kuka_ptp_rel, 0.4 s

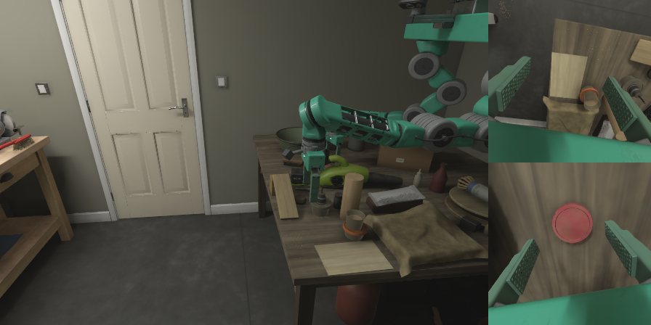R joints 35 -49 79 58 147 105 -84, 301 -444 88, 0 0 -100, 29 -96 0, 94. L joints 9 24 57 27 127 138 119, 593 325 317, 0 0 -100, 0 -100 0, 104. Torso joints 551. Base. Camera 770 1096 771, 3 -91 -42, -100 -2 -3

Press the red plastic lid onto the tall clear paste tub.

R: PTP_REL {A1 1.28, A2 5.82, A3 -8.15, A4 -4.62, A5 4.16, A6 -9.33, A7 2.89}
